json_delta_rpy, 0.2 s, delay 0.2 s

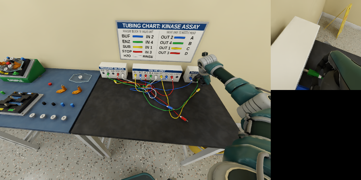R 562 -598 36, 39 15 -91, -39 -87 -31, 1, tips 17 35 107, 19 57 107, 6 45 62, -10 43 55, -22 42 50. Base. Head -14 46. Camera 132 -25 536, 67 -17 -72, -24 -97 0

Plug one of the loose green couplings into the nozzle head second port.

{"arm": {"position": {"x": 0.6, "y": 0.8, "z": 3.4}, "grip": 0.00}}
